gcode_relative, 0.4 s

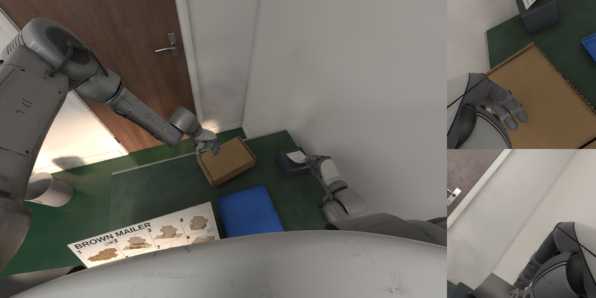R 438 -441 141, 71 7 -70, 69 6 72, 0, tips 18 45 133, 18 56 135, 7 49 67, -11 47 60. L 540 -2 148, -18 20 -96, -33 91 25, 55, tips 13 -16 134, 25 -88 136, 7 -87 136, -11 -87 131. Base. Head -9 57. Camera 123 -16 832, 53 -8 -84, -15 -99 0

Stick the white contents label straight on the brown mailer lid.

T1 G91 G1 X17.6 Y11.4 Z48.4 A0.0 B0.1 C0.5 S0.0
T2 G91 G1 X-0.1 Y1.2 Z0.1 A0.0 B0.0 C0.0 S39.9
T2 M100 (thumb) 0.2 -2.7 0.1
T2 M100 (index) -0.3 6.2 0.1
T2 M100 (middle) 0.0 4.5 0.1
T2 M100 (ring) 0.0 5.6 0.1
